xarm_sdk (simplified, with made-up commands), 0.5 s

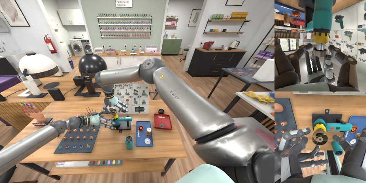R 642 -60 193, -1 -1 -100, -29 -96 1, 69, tips 0 -44 145, 23 102 129, 0 42 147, -23 103 129. L 636 -28 163, 16 -92 -35, 98 17 0, 43, tips 0 32 145, 23 -103 129, 0 -29 147, -23 -103 129. Base. Head -24 36. Camera 137 -34 729, 74 -32 -59, -40 -92 0
right.set_servo_cartesian([642.0, -59.6, 192.6, 179.2, 0.1, -17.0])
right.set_gripper_position(462)
right.move_thumb(0.0, -44.1, 145.2)
right.move_index(23.0, 102.4, 129.3)
right.move_middle(0.0, 42.2, 146.5)
right.move_ring(-23.0, 102.6, 129.0)
left.set_servo_cartesian([635.6, -27.8, 162.8, 179.4, 69.7, 99.4])
left.set_gripper_position(292)
left.move_thumb(0.0, 31.8, 144.7)
left.move_index(23.0, -102.7, 129.0)
left.move_middle(0.0, -29.2, 146.9)
left.move_ring(-23.0, -102.7, 129.0)
base.move(0.0, 0.0, 0.0)
head.move(-23.7, 36.3)

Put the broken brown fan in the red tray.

right.set_servo_cartesian([642.2, -59.9, 192.2, 179.2, 0.1, -17.0])
right.move_thumb(0.0, -44.1, 145.3)
right.move_ring(-23.0, 102.7, 128.9)
left.set_servo_cartesian([640.4, -51.2, 162.6, 179.3, 69.6, 99.5])
left.set_gripper_position(293)
left.move_thumb(0.0, 31.7, 144.4)
left.move_index(23.0, -103.2, 128.1)
left.move_middle(0.0, -29.5, 147.0)
left.move_ring(-23.0, -103.2, 128.1)
base.move(-0.1, -0.1, 0.0)
head.move(-23.5, 36.3)
